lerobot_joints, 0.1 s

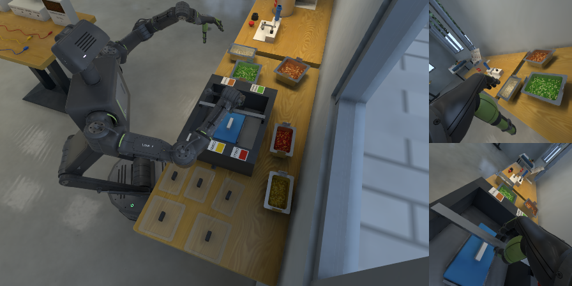R joints 83 24 -71 74 89 -69 -16, 580 -36 153, -1 -1 -100, 46 89 -1, 14, tips 14 32 124, 23 62 125, 6 62 125, -10 43 56, -22 42 51. L joints 66 63 -38 102 48 -84 50, 563 407 257, 27 -2 -96, -88 -42 -24, 96, tips 15 12 123, 21 -106 124, 4 -106 125, -13 -107 122, -28 -104 102. Torso joints 315. Base. Camera 383 -795 1065, 8 54 -84, 99 -16 -1
{"right_j1.pos": 82.9, "right_j2.pos": 24.1, "right_j3.pos": -70.6, "right_j4.pos": 73.6, "right_j5.pos": 88.8, "right_j6.pos": -68.7, "right_j7.pos": -15.9, "right_grip.pos": 15, "right_thumb_x.pos": 13.6, "right_thumb_y.pos": 32.5, "right_thumb_z.pos": 123.7, "right_index_x.pos": 22.7, "right_index_y.pos": 61.6, "right_index_z.pos": 124.9, "right_middle_x.pos": 5.6, "right_middle_y.pos": 62.0, "right_middle_z.pos": 124.6, "right_ring_x.pos": -10.4, "right_ring_y.pos": 43.2, "right_ring_z.pos": 55.7, "right_little_x.pos": -22.2, "right_little_y.pos": 42.0, "right_little_z.pos": 50.6, "left_j1.pos": 65.9, "left_j2.pos": 62.9, "left_j3.pos": -37.5, "left_j4.pos": 101.9, "left_j5.pos": 47.7, "left_j6.pos": -84.4, "left_j7.pos": 50.4, "left_grip.pos": 100, "left_thumb_x.pos": 15.1, "left_thumb_y.pos": 12.0, "left_thumb_z.pos": 123.1, "left_index_x.pos": 21.1, "left_index_y.pos": -105.7, "left_index_z.pos": 124.2, "left_middle_x.pos": 4.0, "left_middle_y.pos": -106.2, "left_middle_z.pos": 125.3, "left_ring_x.pos": -12.6, "left_ring_y.pos": -106.9, "left_ring_z.pos": 121.5, "left_little_x.pos": -28.1, "left_little_y.pos": -104.4, "left_little_z.pos": 102.2, "t1.pos": 315.1, "forward.pos": 0.0, "left.pos": 0.0, "turn_left.pos": 0.0}

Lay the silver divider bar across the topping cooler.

{"right_j1.pos": 81.8, "right_j2.pos": 25.2, "right_j3.pos": -70.8, "right_j4.pos": 75.6, "right_j5.pos": 87.4, "right_j6.pos": -66.9, "right_j7.pos": -13.2, "right_grip.pos": 0, "right_thumb_x.pos": 16.2, "right_thumb_y.pos": 56.8, "right_thumb_z.pos": 114.5, "right_index_x.pos": 21.3, "right_index_y.pos": 49.8, "right_index_z.pos": 120.8, "right_middle_x.pos": 5.1, "right_middle_y.pos": 49.6, "right_middle_z.pos": 119.6, "right_ring_x.pos": -10.7, "right_ring_y.pos": 42.6, "right_ring_z.pos": 56.3, "right_little_x.pos": -21.5, "right_little_y.pos": 41.5, "right_little_z.pos": 51.0, "left_j1.pos": 65.9, "left_j2.pos": 62.9, "left_j3.pos": -37.5, "left_j4.pos": 101.9, "left_j5.pos": 47.7, "left_j6.pos": -84.4, "left_j7.pos": 50.4, "left_grip.pos": 100, "left_thumb_x.pos": 15.0, "left_thumb_y.pos": 11.9, "left_thumb_z.pos": 123.1, "left_index_x.pos": 21.1, "left_index_y.pos": -105.6, "left_index_z.pos": 124.2, "left_middle_x.pos": 4.0, "left_middle_y.pos": -106.2, "left_middle_z.pos": 125.3, "left_ring_x.pos": -12.6, "left_ring_y.pos": -106.9, "left_ring_z.pos": 121.5, "left_little_x.pos": -28.2, "left_little_y.pos": -104.4, "left_little_z.pos": 102.2, "t1.pos": 315.1, "forward.pos": 0.0, "left.pos": 0.0, "turn_left.pos": 0.0}
